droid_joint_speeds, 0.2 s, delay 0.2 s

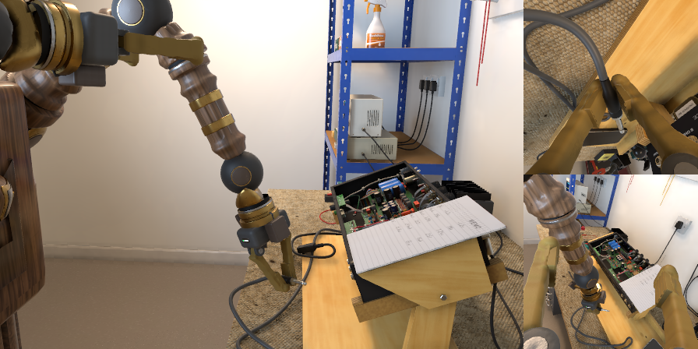R joints 143 39 65 135 8 26 122, 391 39 497, 52 85 -7, 86 -52 1, 100. L joints 130 -4 2 103 10 -5 -48, 542 206 112, 36 -2 -93, 63 75 22, 4. Torso joints 466. Camera 561 -491 478, -8 97 -24, 100 9 0

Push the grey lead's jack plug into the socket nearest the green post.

[0.00, -0.01, 0.00, 0.00, 0.00, 0.00, 0.00, 0.00, 0.00, 0.01, 0.00, -0.06, 0.29, 0.02, 0.36, 1.00, 0.000]
